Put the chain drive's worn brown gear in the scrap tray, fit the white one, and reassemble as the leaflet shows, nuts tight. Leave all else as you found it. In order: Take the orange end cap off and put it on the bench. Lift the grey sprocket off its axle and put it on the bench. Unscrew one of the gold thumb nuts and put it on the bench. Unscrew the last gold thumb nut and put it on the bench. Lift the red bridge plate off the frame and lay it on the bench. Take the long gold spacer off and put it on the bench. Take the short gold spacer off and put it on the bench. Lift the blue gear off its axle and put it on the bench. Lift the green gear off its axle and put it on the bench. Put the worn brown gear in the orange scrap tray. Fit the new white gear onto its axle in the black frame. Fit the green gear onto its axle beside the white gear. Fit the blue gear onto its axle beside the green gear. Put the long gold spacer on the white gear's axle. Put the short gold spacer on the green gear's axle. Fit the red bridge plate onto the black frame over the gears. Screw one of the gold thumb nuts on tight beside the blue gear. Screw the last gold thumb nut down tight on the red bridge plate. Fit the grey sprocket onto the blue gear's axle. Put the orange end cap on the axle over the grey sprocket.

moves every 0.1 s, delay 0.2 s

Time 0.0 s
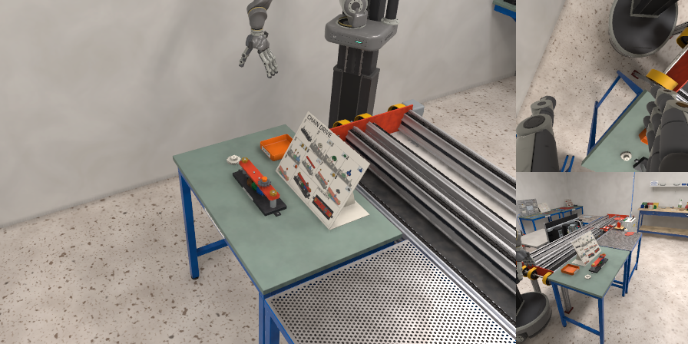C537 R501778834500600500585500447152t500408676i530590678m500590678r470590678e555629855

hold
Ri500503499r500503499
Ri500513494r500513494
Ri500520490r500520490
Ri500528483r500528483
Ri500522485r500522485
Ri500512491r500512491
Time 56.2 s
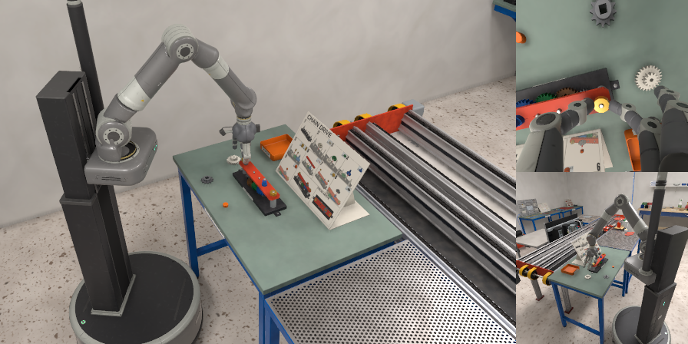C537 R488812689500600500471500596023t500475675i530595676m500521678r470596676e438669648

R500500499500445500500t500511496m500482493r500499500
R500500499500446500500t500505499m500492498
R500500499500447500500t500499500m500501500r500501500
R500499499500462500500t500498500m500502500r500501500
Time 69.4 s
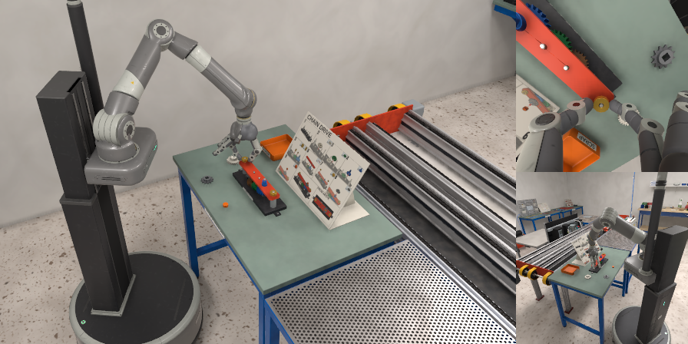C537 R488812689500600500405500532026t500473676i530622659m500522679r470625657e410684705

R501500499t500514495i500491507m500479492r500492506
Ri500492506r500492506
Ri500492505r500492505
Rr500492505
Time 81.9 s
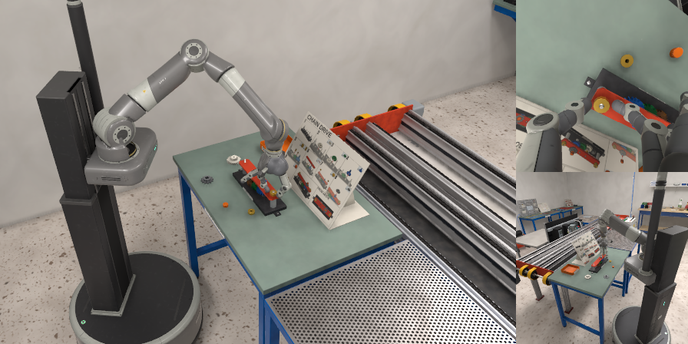C537 R517813634500600500419500559034t500470676i530625657m500527678r470623659e446694680

Rt500505500m500494500
hold
Rt500505500m500494500
Rt500502499m500495498
R500500500t500507497i500495504m500487495r500499500
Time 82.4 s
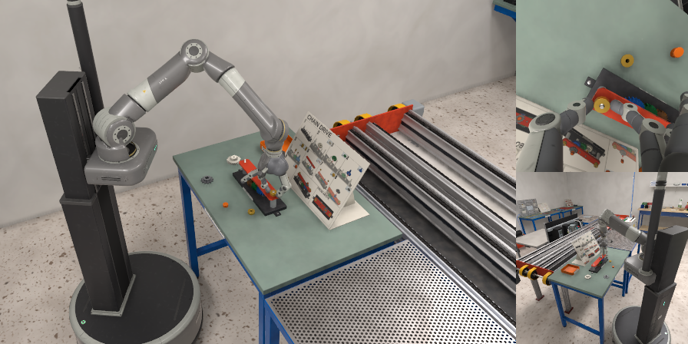C537 R517813634500600500419500559026t500474676i530625657m500524679r470622660e446694680

Rt500512495i500493506m500479491r500496503
Rt500514495i500493506m500478491r500493506
Ri500492506r500494505
Ri500492506r500495503
Ri500492506r500496503
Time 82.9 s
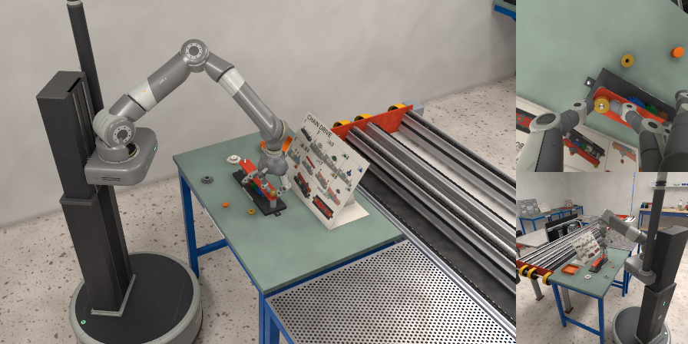C537 R517813634500600500419500559023t500475675i530619662m500522678r470615666e446694680

Ri500492505r500498501
Ri500492505r500501499
Ri500492505
Ri500492505r500497502
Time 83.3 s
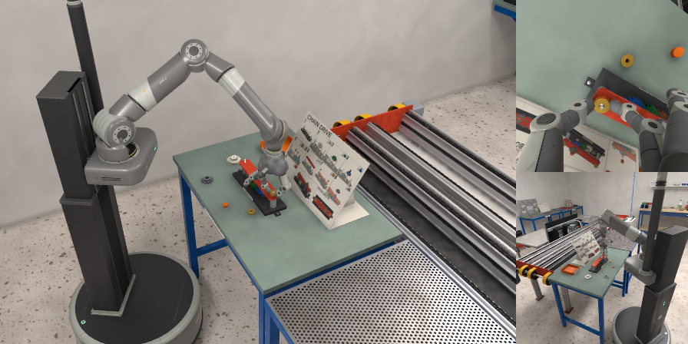C537 R517813634500600500419500559023t500475675i530610669m500522678r470608670e446694680

Rr500495503
R500498500
hold
Rr500498501
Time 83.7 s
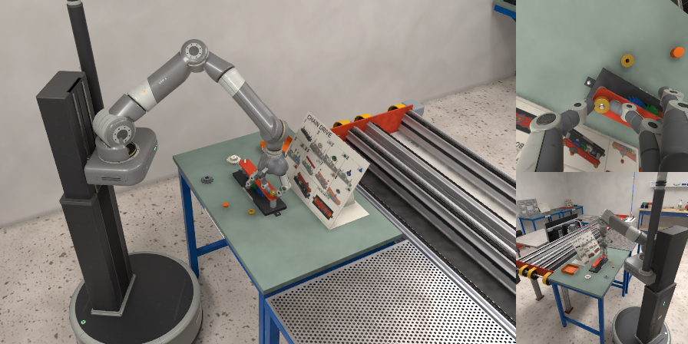C537 R517813634500600500419500559023t500475675i530600674m500522678r470606671e446694680

hold
Rr500498501
R500499500500487500500
R500499499500464500500
R500498499500448500500r500498501
R500498499500442500500
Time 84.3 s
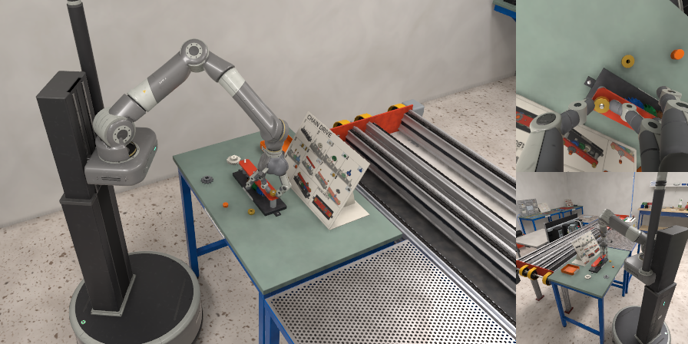C537 R517813634500600500415500552023t500475675i530599675m500522678r470602674e446693679

R500499499500442500500
R500498499500443500500
R500498499500443500500
R500499499500443500500r500498501
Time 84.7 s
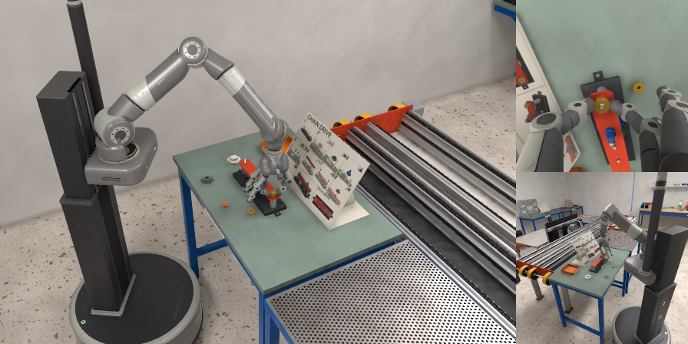C537 R518813633500600500404500471023t500475675i530599675m500522678r470600674e446685669

R500498499501443500500
R500498499501443500500
R500499499500443500500
R500499500500443500500
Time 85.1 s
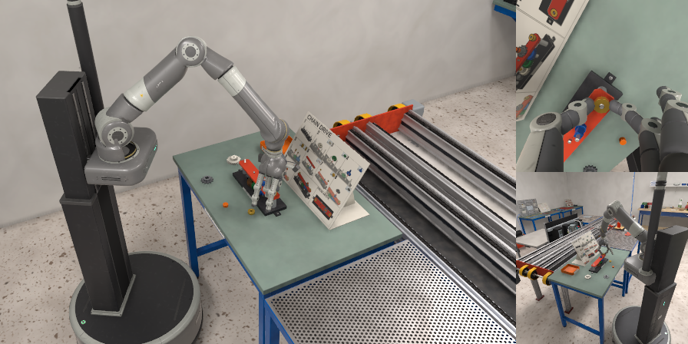C537 R518813633500600500462500408023t500475675i530599675m500522678r470599675e446680658

R500499500500443500500
R500499499500443500500
R500498499500443500500
R500499499500442501500
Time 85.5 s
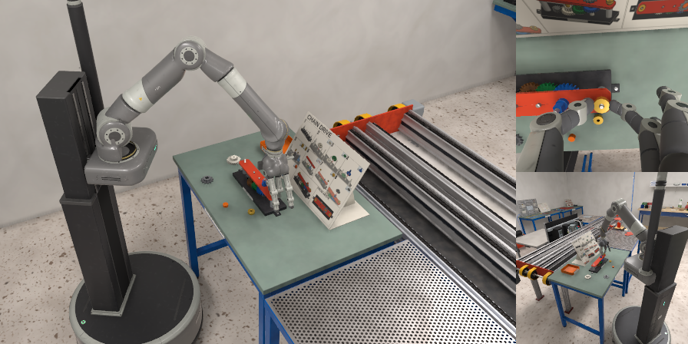C537 R518813634500600500547500412023t500475675i530599675m500521678r470598675e446677647

R500499499500442501500
R500498500501443500500
R500499500501443500500
R500499499500443500500
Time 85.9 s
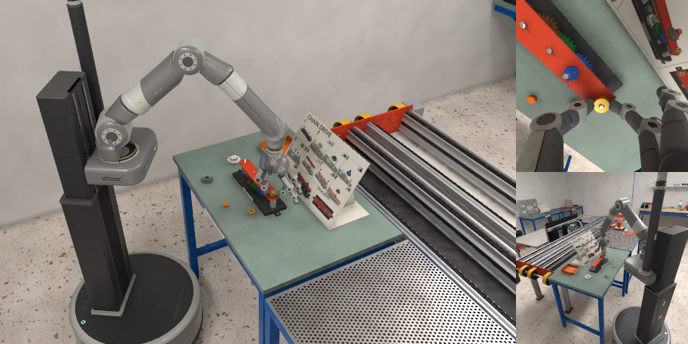C537 R518813634500600499598500481023t500475675i530599675m500521678r470598675e446675638

R500499500500443500500
R500499500500443500500
R500499499500443500500
R500499500500444500500
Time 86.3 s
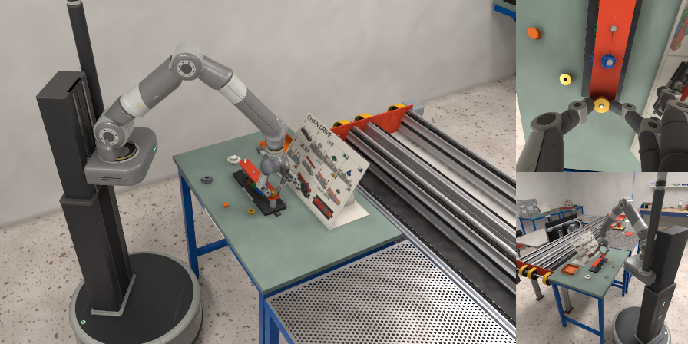C537 R518813634500600500577500563023t500475675i530599675m500521678r470598675e446675628

R500499500500446500500
R500499500500446500500
R500499499500446500500
R500499499500446500500
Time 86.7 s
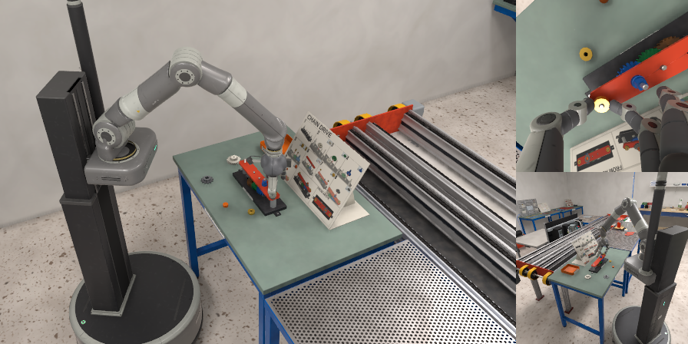C537 R518813634501600500502500600023t500475675i530599675m500521678r470598675e446676619

R500499499500446500500t500509497m500486495
R500499500500447500500t500502499m500496499
R500499500500451500500t500499500m500501500
R499499500500470500500t500497500m500501500
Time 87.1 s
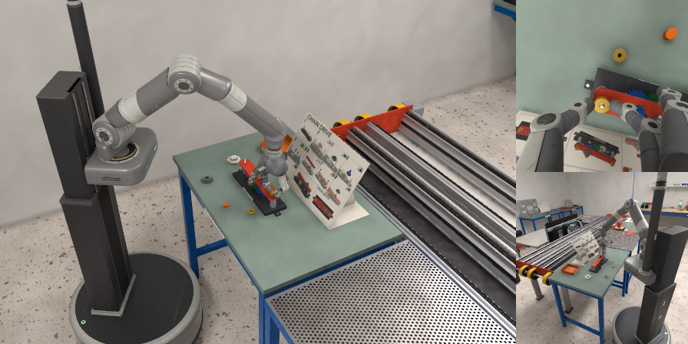C537 R518813634501600500427500568023t500476675i530599675m500522678r470598675e446679611

R499500500500490500500t500496500m500502499
Rt500496500m500502499
Rt500498500
Ri500506497m500502500r500506497
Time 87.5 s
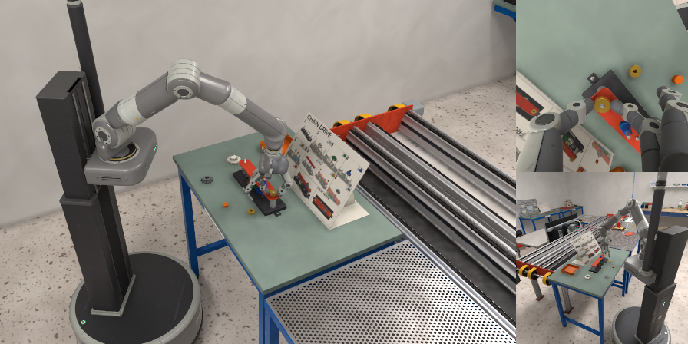C537 R518812633501600500404501527029t500473675i530599675m500525678r470598675e446680607

Rt500499500i500514491r500515491
Ri500518488m500502500r500515490
R499501500i500516488r500513491
Ri500513490r500512490
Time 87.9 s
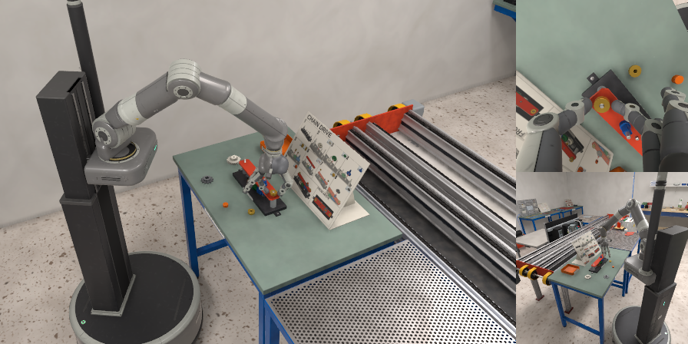C537 R517812633501600500404501528033t500471675i530607670m500527678r470608670e446680607

Ri500508493r500511492
Ri500505496
Rr500504497
R500499500500512500500i500501499
